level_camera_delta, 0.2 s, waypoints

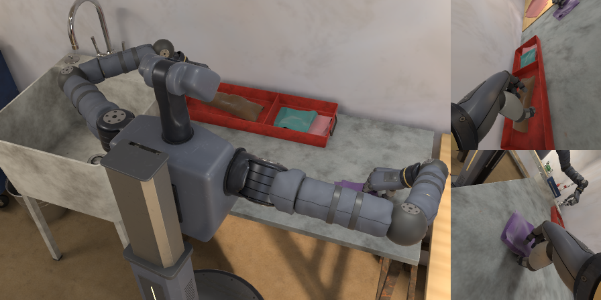R 391 1122 958, -11 95 29, -96 -17 22, 18, tips 14 22 125, 15 67 126, 6 43 74, -10 40 66, -22 39 60. L -134 989 1358, 9 99 8, -100 9 2, 24, tips 15 -20 124, 15 -74 125, 6 -43 74, -10 -40 66, -21 -39 59. Base. Camera 1141, -4 68 73, 100 6 0

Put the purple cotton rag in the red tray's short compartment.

R499501500499500496503t501498500i500500500m500501501r500500500l500500500 L500500500500500500501t500500500i500500500m500499500r500500500l501500500 B500500500
